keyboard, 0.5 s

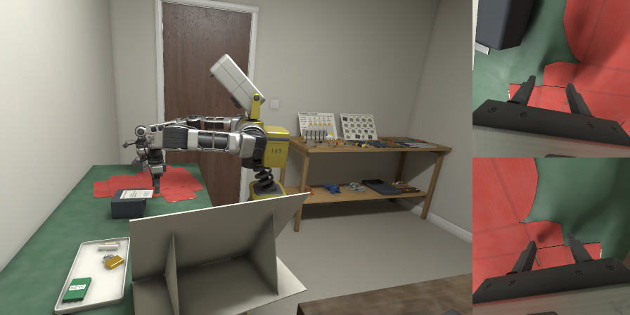R -494 487 1368, 4 100 -6, -48 7 88, 61. L -338 473 1081, -2 100 6, -43 -6 90, 61. Base. Camera 517, 2 28 96, 100 -6 0

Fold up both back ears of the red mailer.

R> f17 s2 L> a5 f30 w4 q3
